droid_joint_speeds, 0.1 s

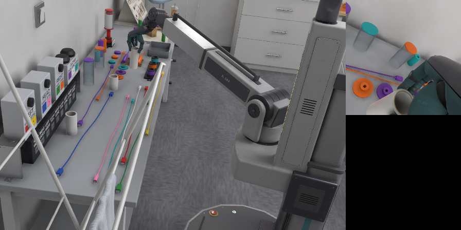R joints 34 101 276 13 -67 -23, 774 -426 159, -1 0 -100, 98 -22 -1, 36, tips 16 19 122, 21 70 123, 4 70 123, -12 64 120, -28 66 108. Torso joints 494. Base. Camera 61 1417 874, 22 -85 -48, -95 -30 10

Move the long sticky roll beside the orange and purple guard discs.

[0.00, -0.15, -0.020, 0.01, 0.15, -0.03, 0.78, 0.000, 0.000, 0.000, 0.000, 0.000, 0.000, 0.000, 0.000, 0.000, 0.000, 0.000, 0.000, 0.000, 0.000, 0.000, 0.000, 0.000, 0.000, 0.00]
